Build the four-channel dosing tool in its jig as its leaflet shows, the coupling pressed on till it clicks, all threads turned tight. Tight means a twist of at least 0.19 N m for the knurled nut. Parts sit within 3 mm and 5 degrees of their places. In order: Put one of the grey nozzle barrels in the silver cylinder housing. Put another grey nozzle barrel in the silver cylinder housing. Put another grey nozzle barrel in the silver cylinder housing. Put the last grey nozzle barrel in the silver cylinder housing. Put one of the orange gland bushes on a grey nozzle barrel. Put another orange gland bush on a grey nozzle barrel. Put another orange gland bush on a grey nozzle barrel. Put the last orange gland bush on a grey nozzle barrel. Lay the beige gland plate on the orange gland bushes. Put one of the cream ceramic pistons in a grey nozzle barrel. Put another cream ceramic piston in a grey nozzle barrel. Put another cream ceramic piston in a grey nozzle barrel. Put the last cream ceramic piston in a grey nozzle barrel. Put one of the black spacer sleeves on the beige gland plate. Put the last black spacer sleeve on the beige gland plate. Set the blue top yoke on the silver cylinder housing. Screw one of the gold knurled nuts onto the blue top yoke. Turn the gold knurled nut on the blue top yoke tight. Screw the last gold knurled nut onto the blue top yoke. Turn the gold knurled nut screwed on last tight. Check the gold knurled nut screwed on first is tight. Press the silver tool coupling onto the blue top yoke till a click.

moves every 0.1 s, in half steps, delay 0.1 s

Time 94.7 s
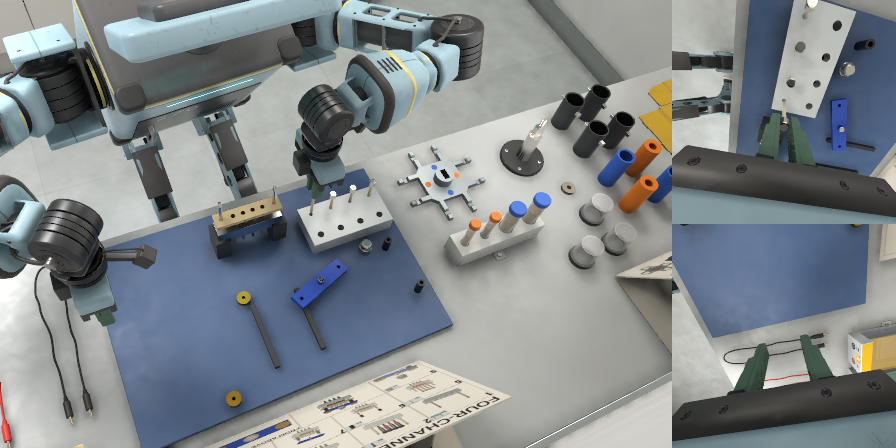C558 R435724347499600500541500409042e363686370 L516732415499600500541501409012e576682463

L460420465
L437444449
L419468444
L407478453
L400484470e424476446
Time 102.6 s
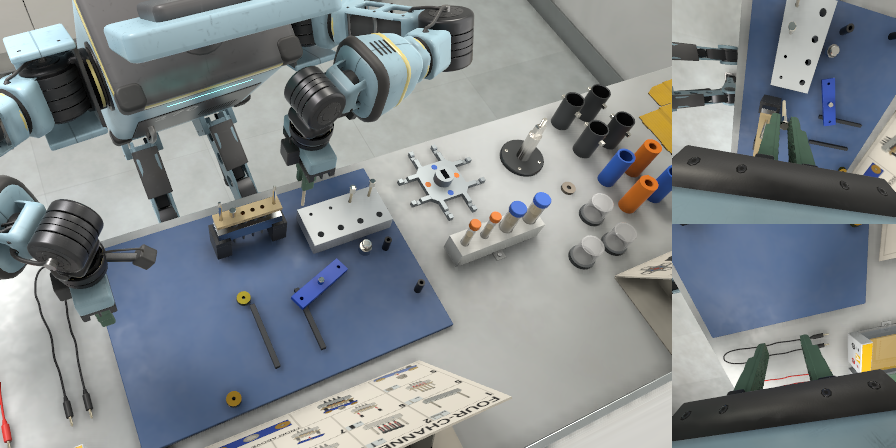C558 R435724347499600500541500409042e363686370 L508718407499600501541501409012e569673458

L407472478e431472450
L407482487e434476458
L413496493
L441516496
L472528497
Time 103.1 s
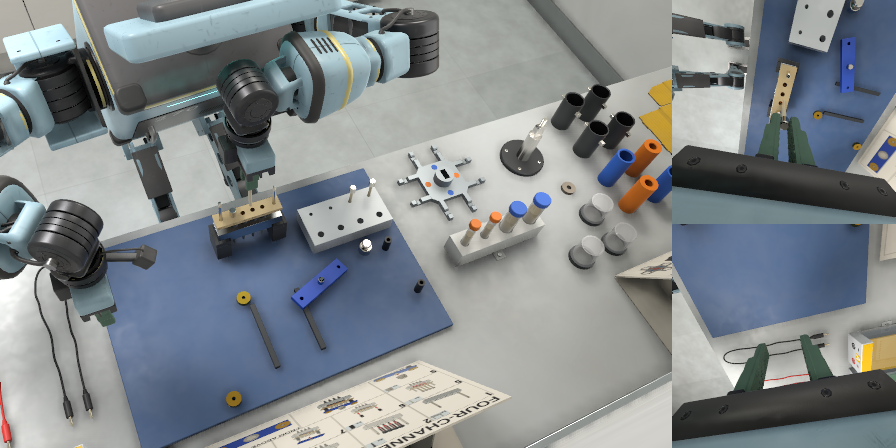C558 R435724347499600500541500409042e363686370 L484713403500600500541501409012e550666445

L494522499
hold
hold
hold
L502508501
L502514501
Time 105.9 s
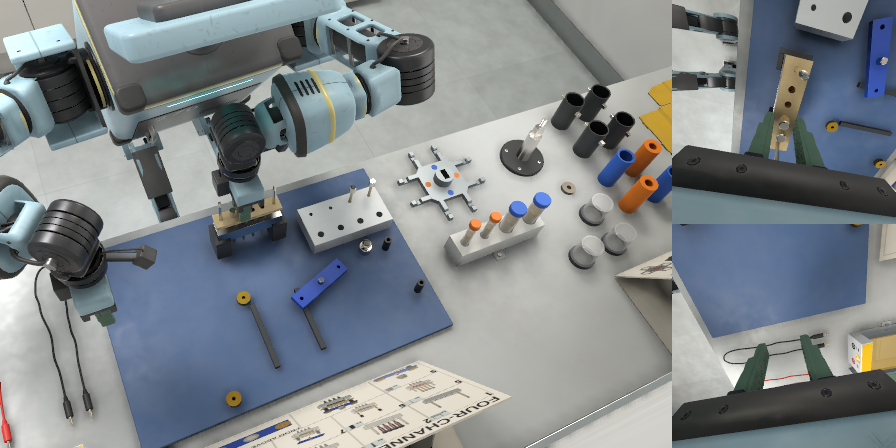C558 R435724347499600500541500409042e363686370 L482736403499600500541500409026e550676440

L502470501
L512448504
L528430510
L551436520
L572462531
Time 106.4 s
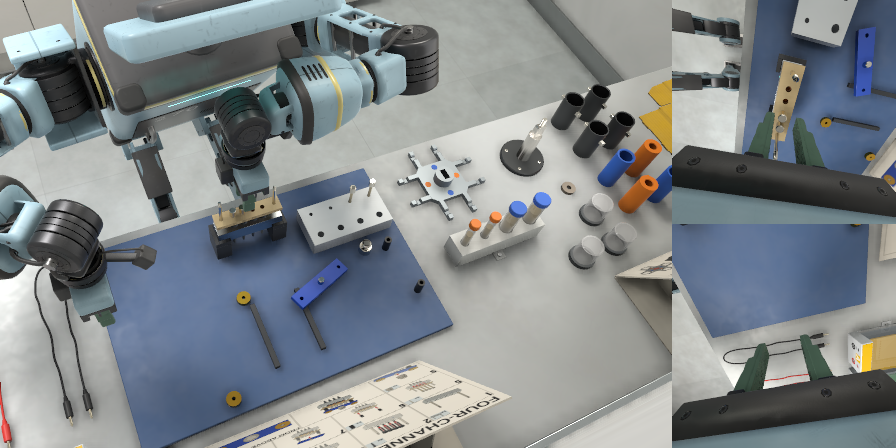C558 R435724347499600500541500409042e363686370 L485725404499600499541500409026e552672443

L585492536
L590514536e569516561
L590528536e566522564
L587532537e564528568
L587534537e558534567
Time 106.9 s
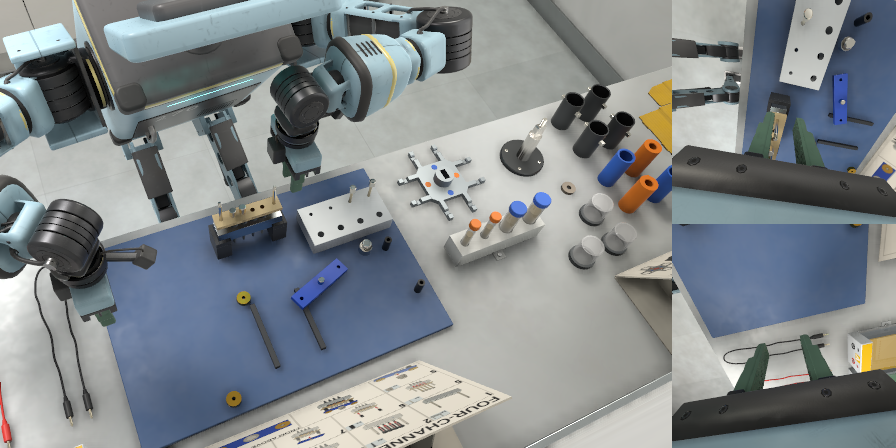C558 R435724347499600500541500409042e363686370 L507724413499600499541500409026e569674459

L588534535e553534571
L586538534e545536569
L580538533e539536568
L565538527
L541536517
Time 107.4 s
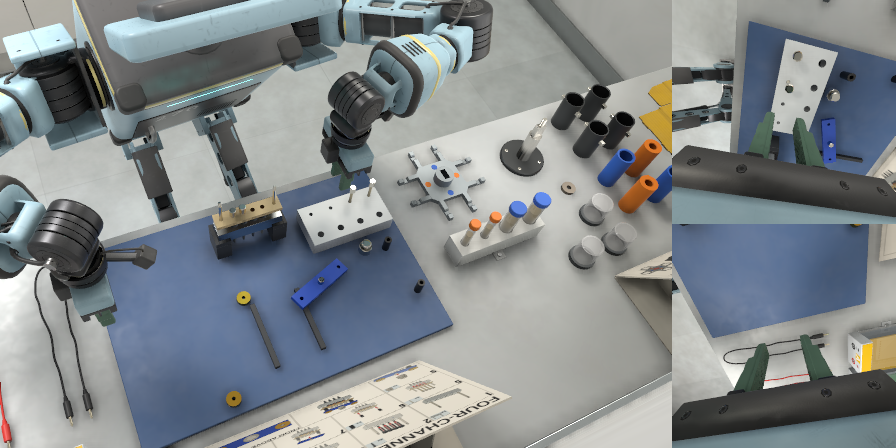C558 R435724347499600500541500409042e363686370 L530733422499600499541500409026e584683478

L519528508
hold
hold
L500500500
hold
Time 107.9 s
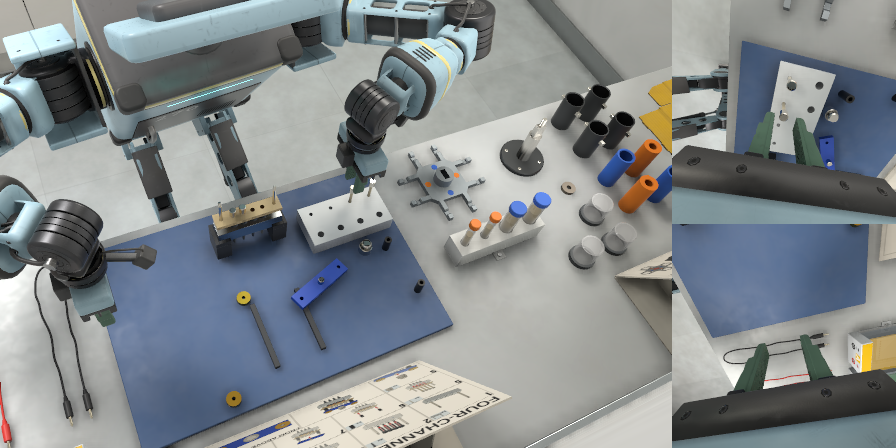C558 R435724347499600500541500409042e363686370 L535739424499600499541500409026e586688483

L500506500502498501500
L500518500
L500526500
L500526500
L500518500
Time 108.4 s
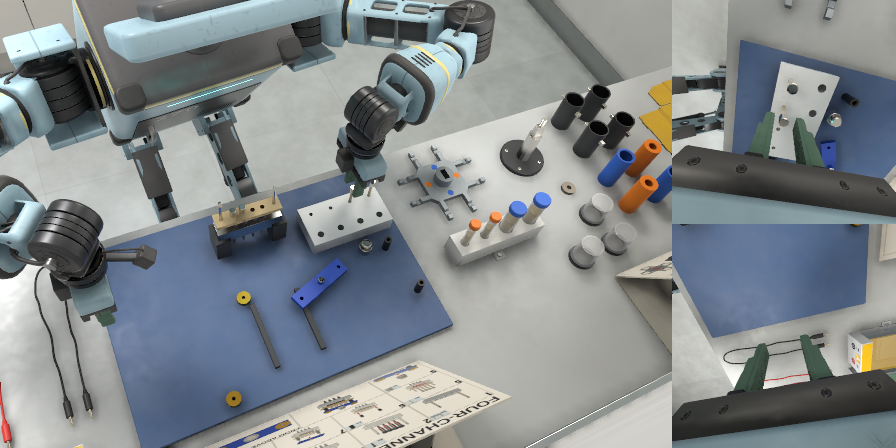C558 R435724347499600500541500409042e363686370 L536743424499600500541501409026e587689482

L500510500
hold
hold
hold
L500498500500500500483
hold
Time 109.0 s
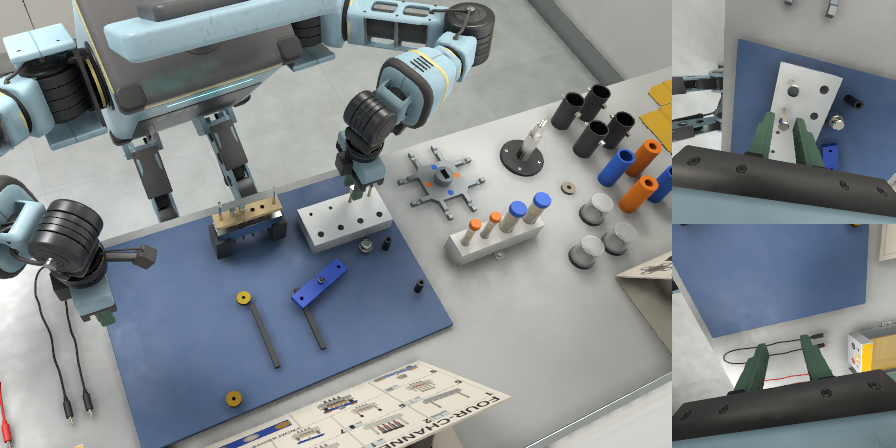C558 R435724347499600500541500409042e363686370 L535745424499600500541501409026e587691482

hold
hold
L500488500
L500468500
L497444501e491468500
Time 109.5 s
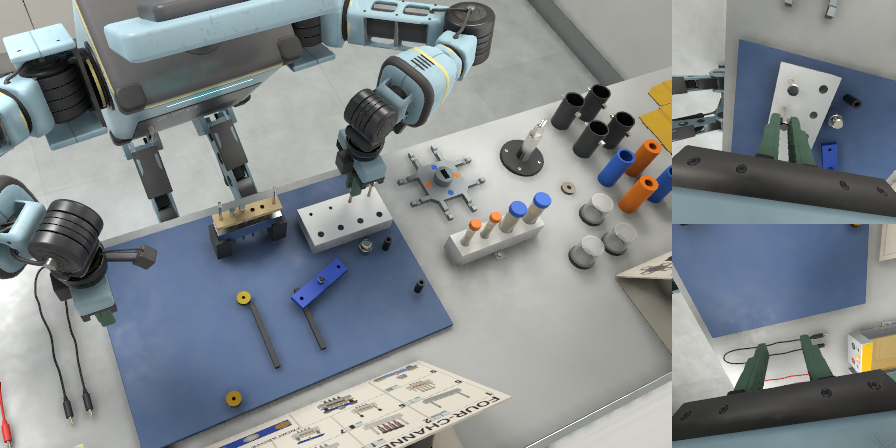C558 R435724347499600500541500409042e363686370 L536743424499600500541501409012e587690482

L496428500
L484418496
L461414493
L435422486
L413440481e455444440
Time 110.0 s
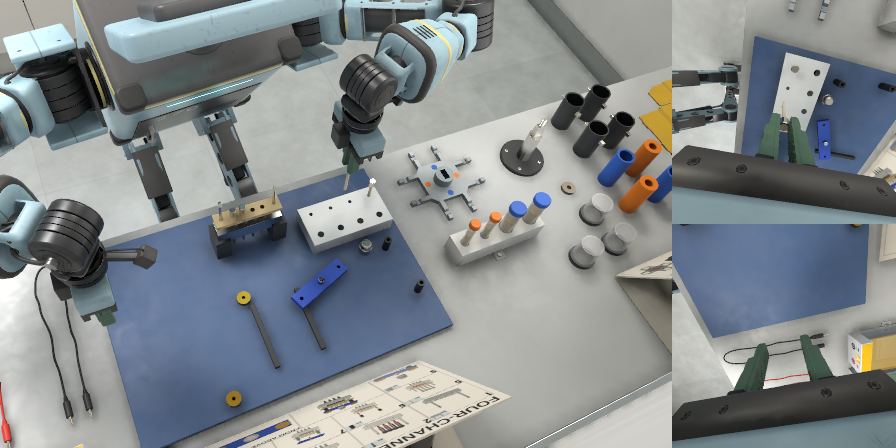C558 R435724347499600500541500409042e363686370 L530722423499600500542500409012e583681480

L400460479e447448434
L397472477e440456430
L395478472e434464427
L397478464e429468429
L407486453e425476431
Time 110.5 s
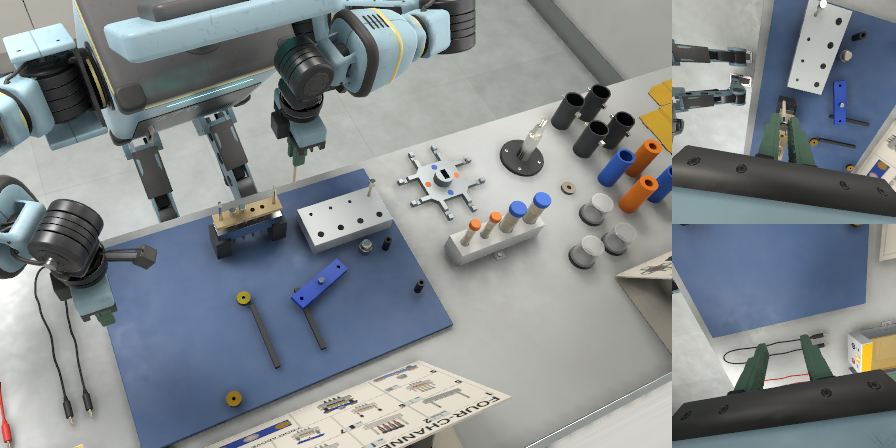C558 R435724347499600500541500409042e363686370 L503713417499600500542501409012e568668462

L419496439500502500500e426488434
L442512442e442500447
L470532466
L491534486
L499518497
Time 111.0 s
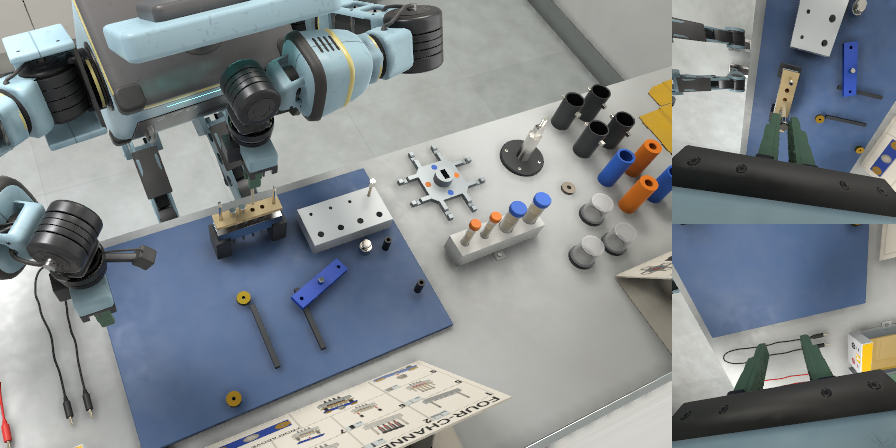C558 R435724347499600500541500409042e363686370 L487716405500600501541501409012e552665447

hold
hold
L502504501499500502500
L502510501499498502500
L502514501
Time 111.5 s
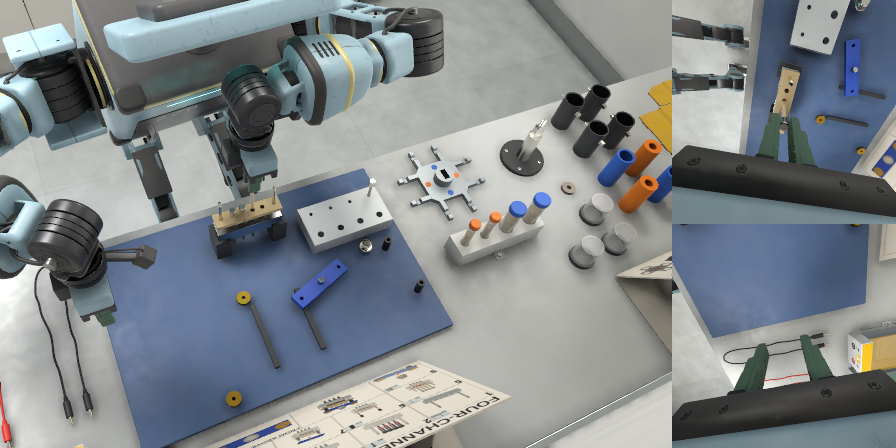C558 R435724347499600500541500409042e363686370 L487718405499600500541500409012e553667446

L500516500
L500518500
L500518500
hold
hold
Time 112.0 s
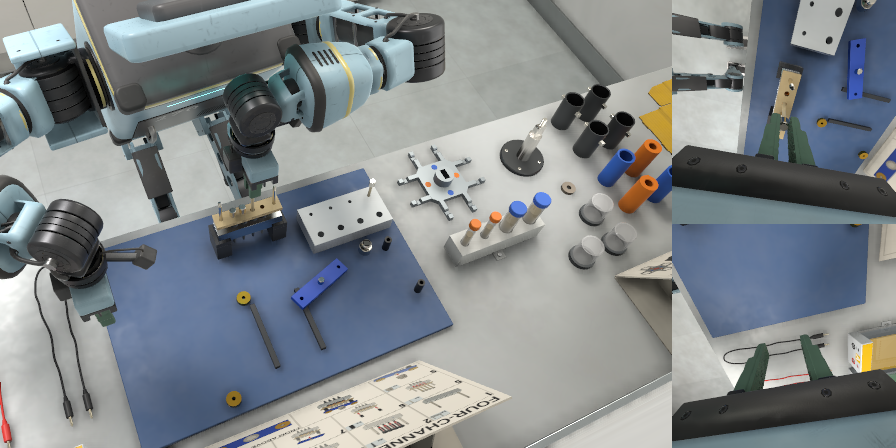C558 R435724347499600500541500409042e363686370 L487722405499600500542501409012e553669446

L500500500
hold
L500504500
L498524499
L498546499497502501500
L500558500
L500554500e504518493
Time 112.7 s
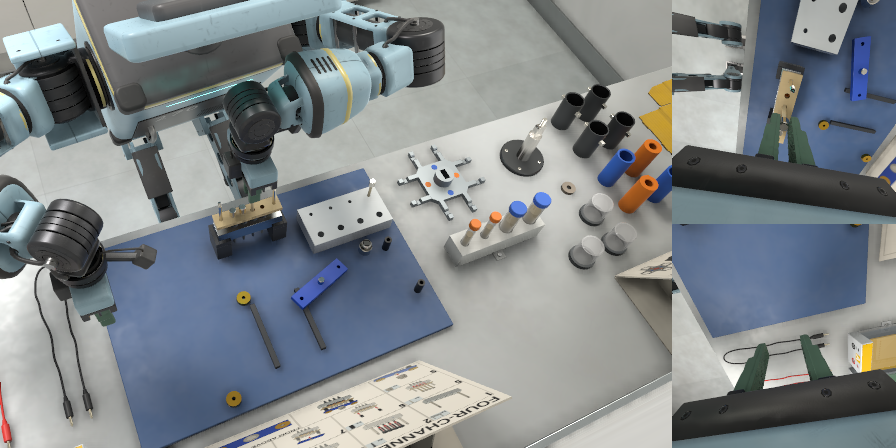C558 R435724347499600500541500409042e363686370 L487727405499600499541500409012e554671445

L500538500
L500520500
hold
hold
L500504500501500498514
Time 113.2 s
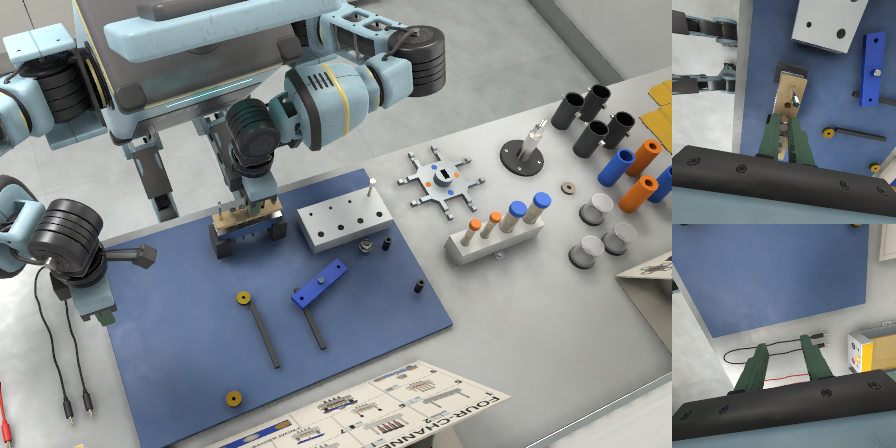C558 R435724347499600500541500409042e363686370 L487735405498600499541500409012e555674444

hold
hold
hold
L500486500
L503466499
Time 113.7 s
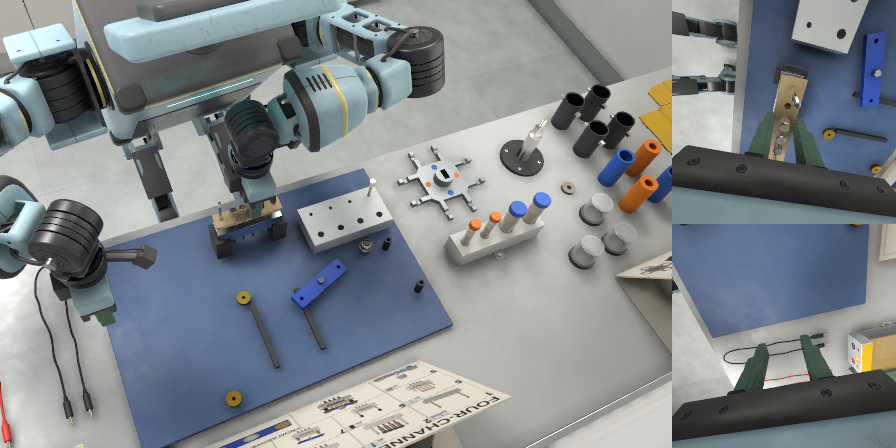C558 R435724347499600500541500409042e363686370 L487736405499600499541500409026e555675443

L515444506
L533426515
L558434524
L580464533
L593496538e569510570
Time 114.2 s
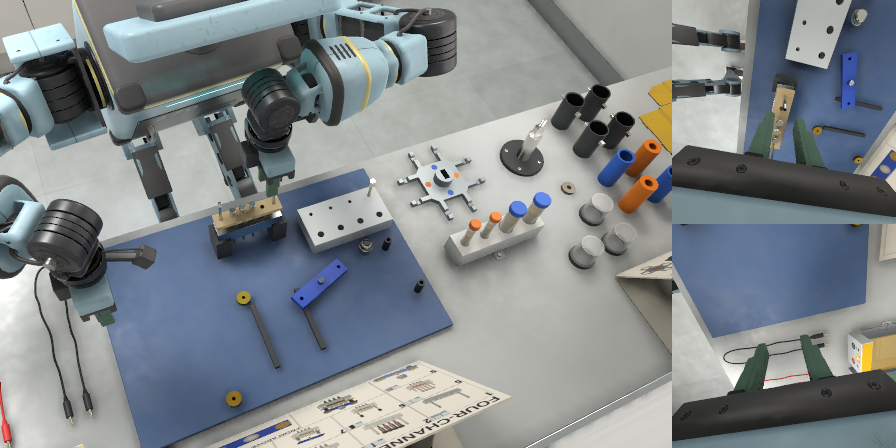C558 R435724347499600500541500409042e363686370 L496721409499600499541499409026e559670450

L597518540e566520571
L594530540e564530572
L594534540503498499500e558536571
L595534539e553538575
L593534538e547536579
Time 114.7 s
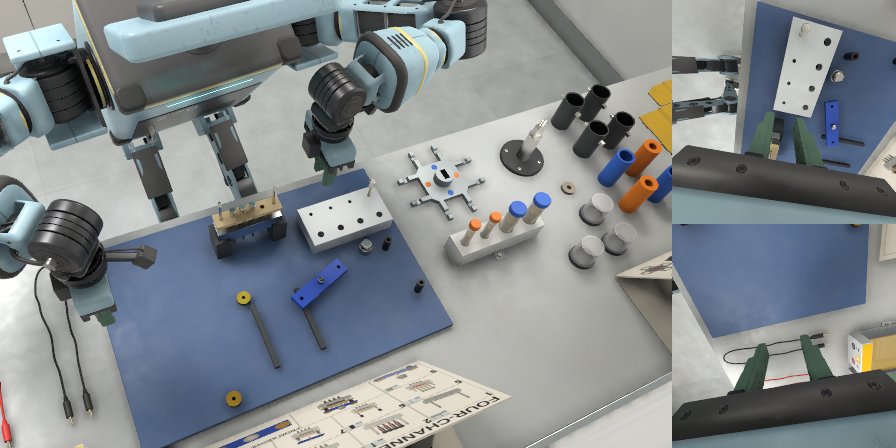C558 R435724347499600500541500409042e363686370 L522726419499600500541500409026e577676470

L590536539
L589538538
L573540529501500498500
L546538520
L522528509
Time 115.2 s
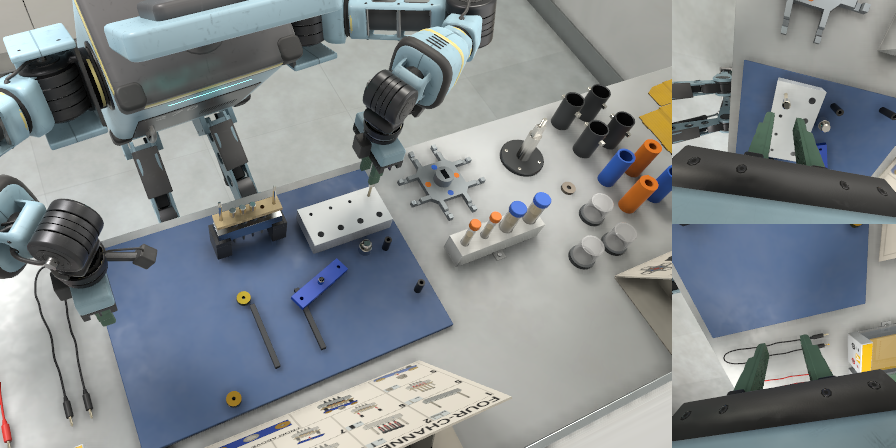C558 R435724347499600500541500409042e363686370 L544737428499600500541500409026e588687490

hold
hold
hold
L500500500
L500502500
L500512500
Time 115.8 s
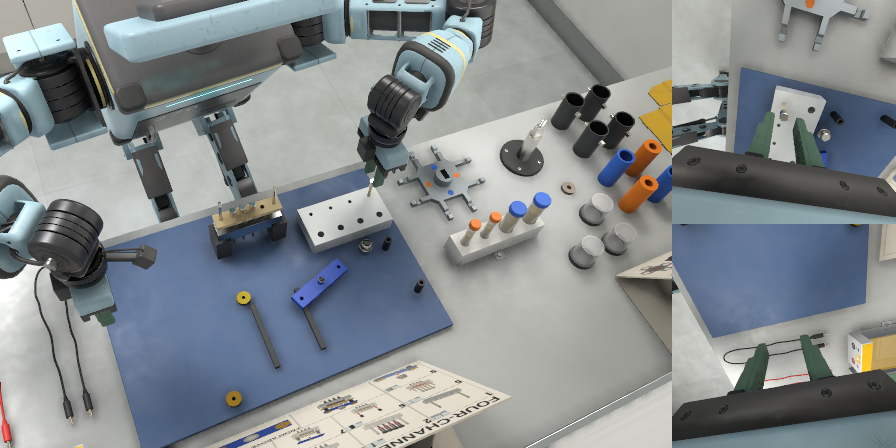C558 R435724347499600500541500409042e363686370 L545739429499600500541500409026e589689492

L500522500
L502526501
L502524501
L500514500
hold
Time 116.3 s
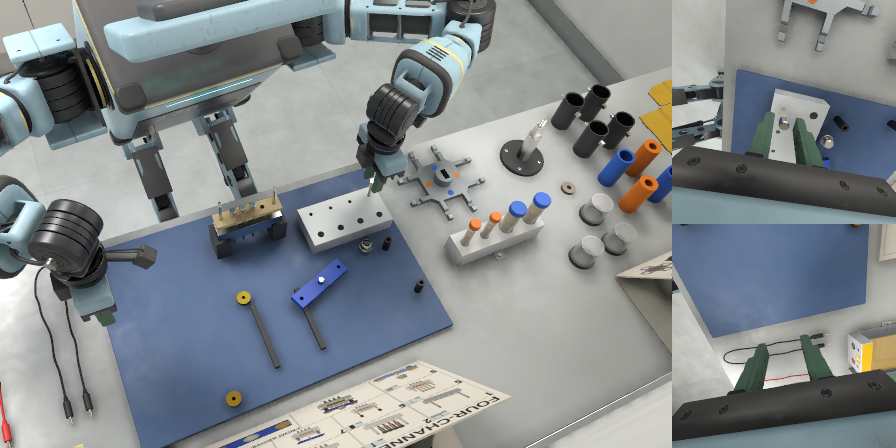C558 R435724347499600500541500409042e363686370 L545745429499600500541500409026e589692493

hold
L500500500500502500483
hold
hold
hold
L500496500
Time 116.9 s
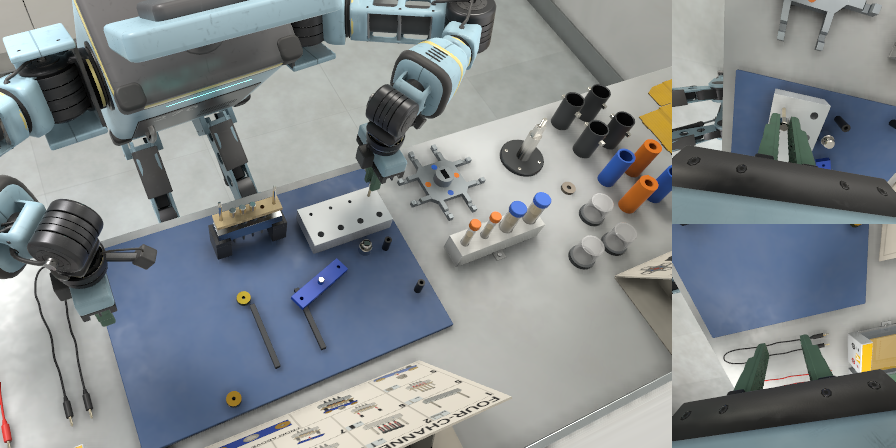C558 R435724347499600500541500409042e363686370 L545745429499600500540500409012e589692492

L500480500
L500458500e494476499
L498440499e493466501
L496428495
L482420483
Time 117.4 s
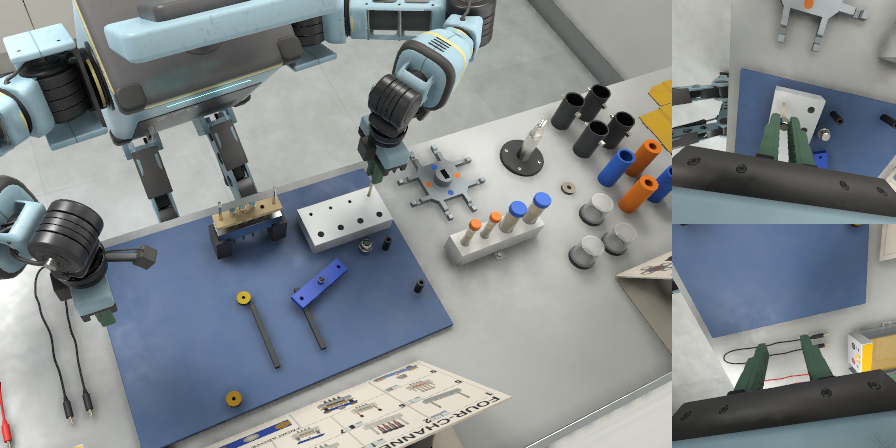C558 R435724347499600500541500409042e363686370 L545737429499600500540500409012e588688493

L463420467
L445434451
L431454441e461456420
L424472435e455462418
L422482434499500502500e451470418
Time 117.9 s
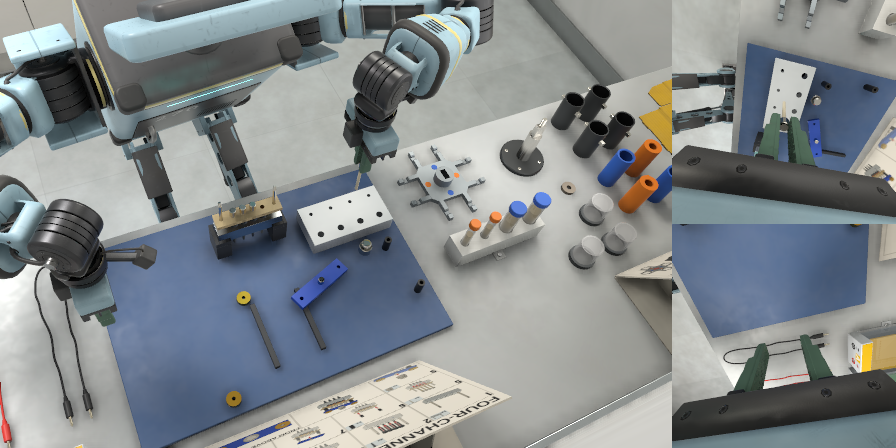C558 R435724347499600500541500409042e363686370 L534719419500600500541500409012e581677479

L418488437e445476419
L413488443e441478424
L407488458e439478432
L403488474e439476443
L402492501
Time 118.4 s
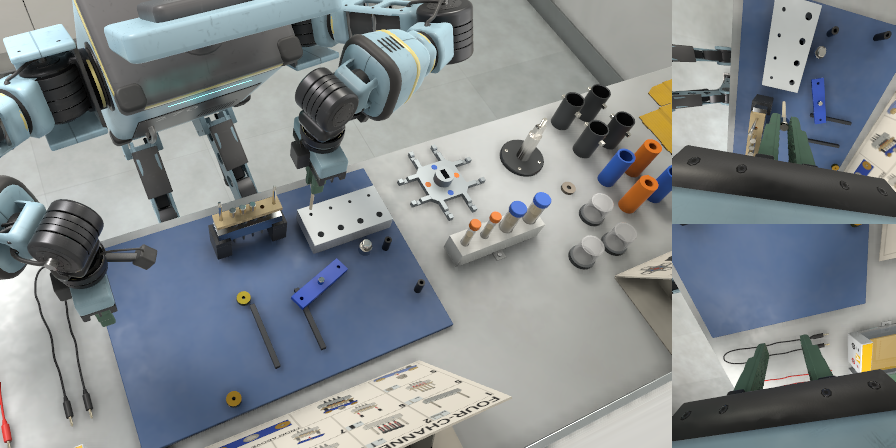C558 R435724347499600500541500409042e363686370 L512715404499600500541501409012e566670458

L410498520
L438512524
L465522515
L487518507
hold
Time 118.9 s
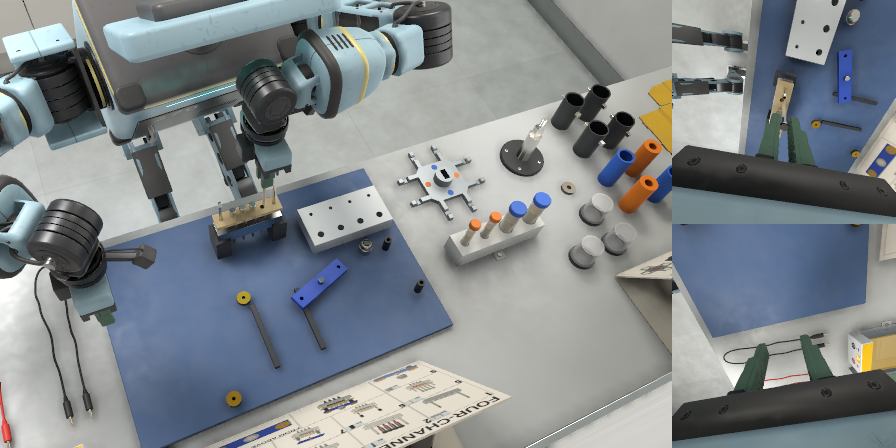C558 R435724347499600500541500409042e363686370 L492716407499600500541500409012e556666450

L500500500
hold
L500502500
L500506500501498498500
L499510502
L499514502
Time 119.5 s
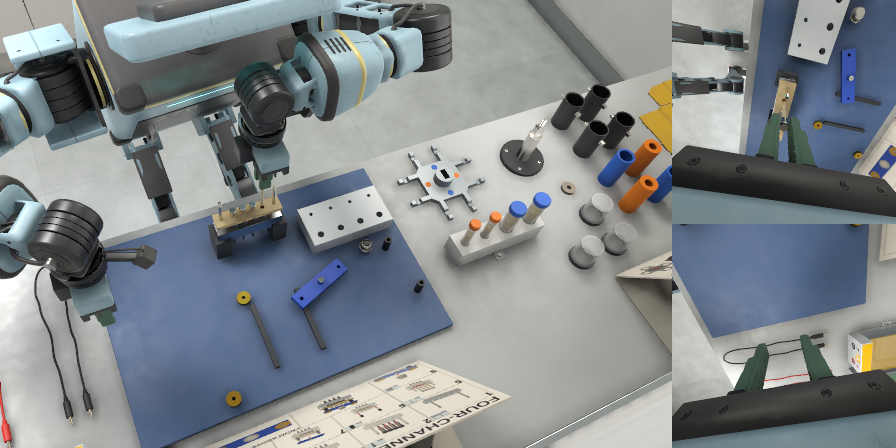C558 R435724347499600500541500409042e363686370 L492717407499600500541501409012e556667449

L500516500
L500518500
L500516500
L500510500
L500504500
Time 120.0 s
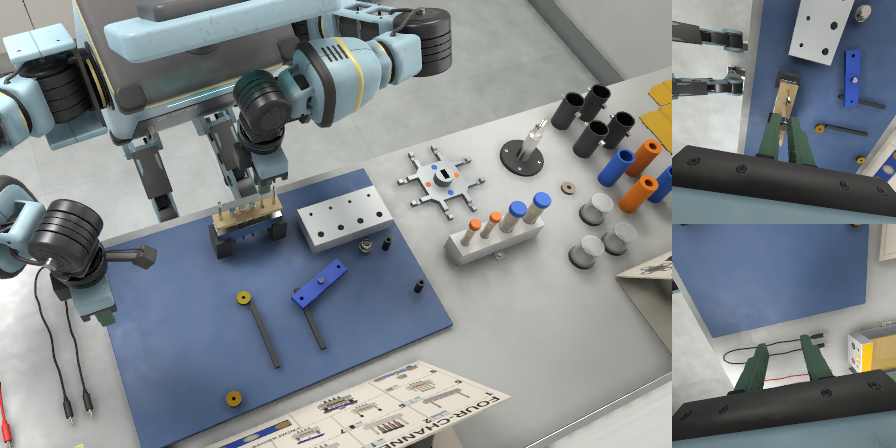C558 R435724347499600500541500409042e363686370 L492722407500600501542501409012e556668448

hold
hold
L500524500
L500548500
L500558500e506520492
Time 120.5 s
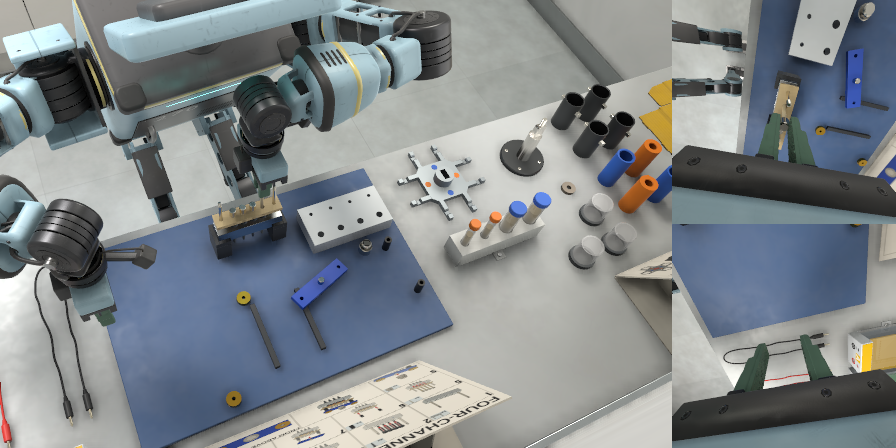C558 R435724347499600500541500409042e363686370 L491726407500600501542501409012e557669448

L500554500
L500538500
L500520500
hold
hold
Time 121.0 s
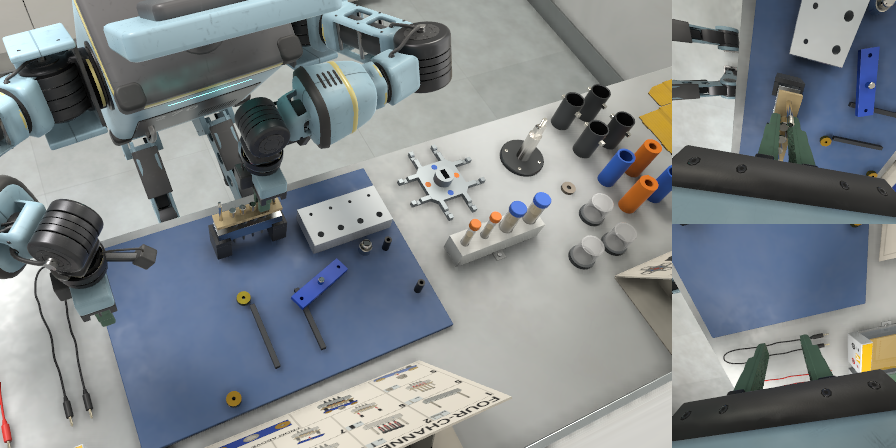C558 R435724347499600500541500409042e363686370 L492735407500600501542501409012e558674446

L500502500500500500516
hold
hold
hold
L508494502
L520482506
